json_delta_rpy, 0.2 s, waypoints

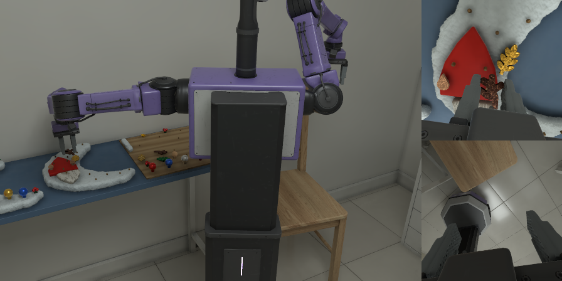R 451 -348 344, 0 0 -100, 0 -100 0, 94. L 305 662 96, 0 -1 -100, 43 -90 1, 31. Base. Camera -1256 80 927, 89 2 -45, 2 -100 1

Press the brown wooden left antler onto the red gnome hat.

{"right": {"position": {"x": 0.0, "y": -0.3, "z": 0.0}}, "left": {"position": {"x": -18.8, "y": 55.8, "z": -6.4}, "rotation": {"roll": 0.4, "pitch": 0.1, "yaw": -1.1}, "grip": 0.22}}
